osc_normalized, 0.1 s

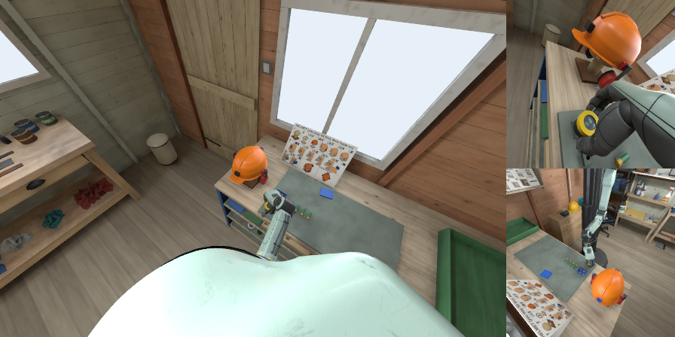R 394 -382 64, 0 0 -100, 92 -38 0, 60, tips 20 16 149, 31 96 150, 8 96 150, -13 49 80. Base. Head -36 52. Camera 91 -44 981, 50 -36 -78, -59 -81 0

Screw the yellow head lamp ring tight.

[0.001, 0.001, -0.002, -0.004, -0.001, 0.201, -0.04, 0.000, 0.000, 0.000, 0.000, 0.000, 0.000, 0.000, 0.000, 0.000, 0.000, 0.000, 0.000, 0.000, 0.000, 0.000, 0.000, 0.000]
